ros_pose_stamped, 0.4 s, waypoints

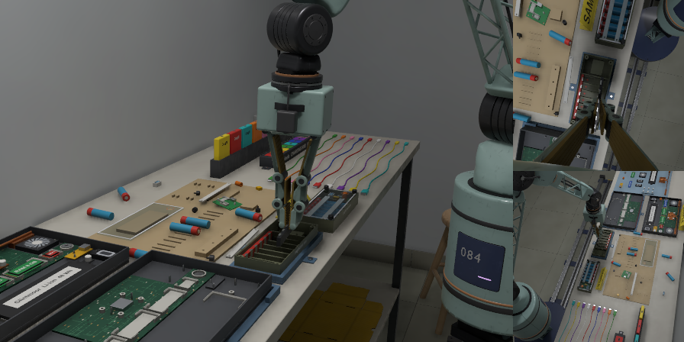R 689 -76 912, 0 -2 -100, -53 85 -1, 5. Base. Camera 1403 696 1299, -61 -74 -28, -78 63 2
pose: {position: {x: 0.6891, y: -0.0759, z: 0.9120}, orientation: {x: 0.278, y: -0.961, z: 0.008, w: 0.001}}
gripper: {position: 0.0055}
base: {forward: 0.0000, left: 0.0000, turn_left: 0.000}

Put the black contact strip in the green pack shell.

pose: {position: {x: 0.6878, y: -0.0647, z: 0.8979}, orientation: {x: 0.240, y: -0.971, z: 0.002, w: 0.001}}
gripper: {position: 0.0000}
base: {forward: -0.0001, left: 0.0000, turn_left: 0.000}
